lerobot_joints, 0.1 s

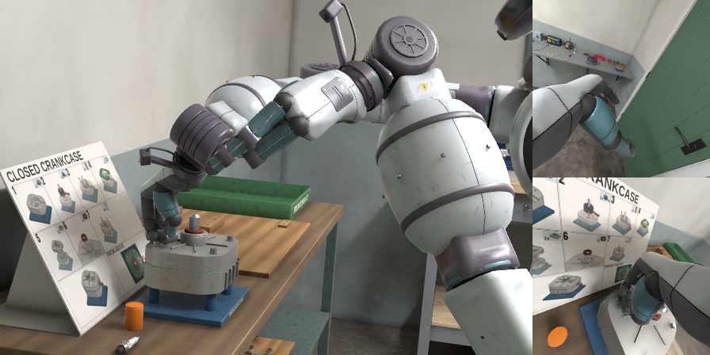R joints 120 6 -99 83 63 -103 125, 784 122 976, 2 1 -100, 65 -76 0, 0, tips 16 57 128, 29 57 131, 9 55 79. L joints 37 57 33 139 26 -115 109, 532 589 1232, 79 5 -61, 9 -100 4, 68, tips 21 2 153, 21 -118 155, 9 -54 93. Torso joints 437. Base. Camera 272 1553 1380, 21 -96 -17, -97 -23 7
{"right_j1.pos": 120.1, "right_j2.pos": 5.7, "right_j3.pos": -98.7, "right_j4.pos": 82.6, "right_j5.pos": 62.9, "right_j6.pos": -103.2, "right_j7.pos": 124.5, "right_grip.pos": 0, "right_thumb_x.pos": 15.8, "right_thumb_y.pos": 56.7, "right_thumb_z.pos": 127.6, "right_index_x.pos": 29.4, "right_index_y.pos": 56.9, "right_index_z.pos": 130.7, "right_middle_x.pos": 9.0, "right_middle_y.pos": 55.5, "right_middle_z.pos": 78.8, "left_j1.pos": 36.6, "left_j2.pos": 56.6, "left_j3.pos": 33.4, "left_j4.pos": 138.6, "left_j5.pos": 25.8, "left_j6.pos": -115.2, "left_j7.pos": 108.9, "left_grip.pos": 57, "left_thumb_x.pos": 21.2, "left_thumb_y.pos": 2.4, "left_thumb_z.pos": 153.4, "left_index_x.pos": 21.1, "left_index_y.pos": -118.2, "left_index_z.pos": 154.5, "left_middle_x.pos": 8.8, "left_middle_y.pos": -53.9, "left_middle_z.pos": 92.9, "t1.pos": 437.2, "forward.pos": 0.0, "left.pos": 0.0, "turn_left.pos": 0.0}

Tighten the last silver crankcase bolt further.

{"right_j1.pos": 120.1, "right_j2.pos": 5.6, "right_j3.pos": -98.7, "right_j4.pos": 82.6, "right_j5.pos": 62.9, "right_j6.pos": -103.2, "right_j7.pos": 124.5, "right_grip.pos": 0, "right_thumb_x.pos": 19.2, "right_thumb_y.pos": 53.7, "right_thumb_z.pos": 126.2, "right_index_x.pos": 32.9, "right_index_y.pos": 63.0, "right_index_z.pos": 130.7, "right_middle_x.pos": 9.0, "right_middle_y.pos": 54.0, "right_middle_z.pos": 82.3, "left_j1.pos": 36.5, "left_j2.pos": 56.6, "left_j3.pos": 33.5, "left_j4.pos": 138.6, "left_j5.pos": 25.8, "left_j6.pos": -115.2, "left_j7.pos": 108.9, "left_grip.pos": 57, "left_thumb_x.pos": 21.2, "left_thumb_y.pos": 1.5, "left_thumb_z.pos": 153.4, "left_index_x.pos": 21.2, "left_index_y.pos": -117.8, "left_index_z.pos": 154.2, "left_middle_x.pos": 8.8, "left_middle_y.pos": -53.9, "left_middle_z.pos": 93.0, "t1.pos": 437.2, "forward.pos": 0.1, "left.pos": -0.1, "turn_left.pos": 0.0}
